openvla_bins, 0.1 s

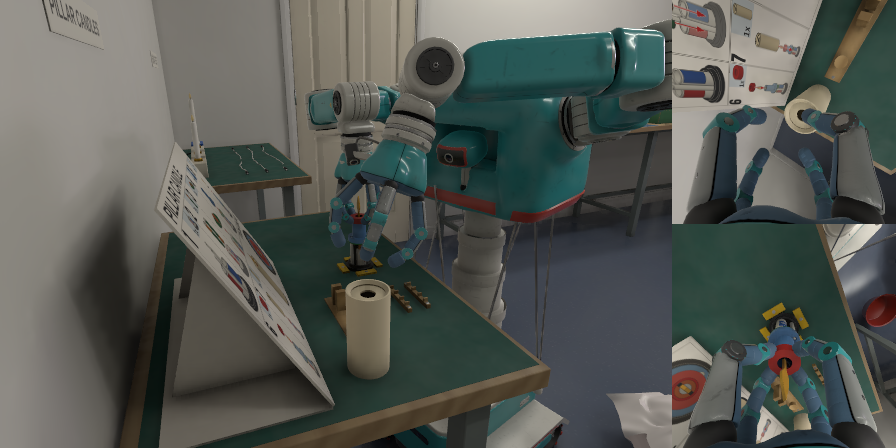R 44 -15 798, 4 94 33, 55 26 -80, 26, tips 0 -20 121, 21 0 122, 0 19 122, -18 0 122. L 39 28 493, -33 94 5, 9 -2 100, 55, tips 0 34 123, 34 0 123, 0 -34 123, -33 0 123. Camera 366, -3 -94 -34

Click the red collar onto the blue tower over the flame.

128 128 128 128 128 128 57 128 127 128 130 128 128 128 129 128 127 128 128 128 132 130 128 128 128 159 128 128 128 128 128 128 128 128 128 128 128 128
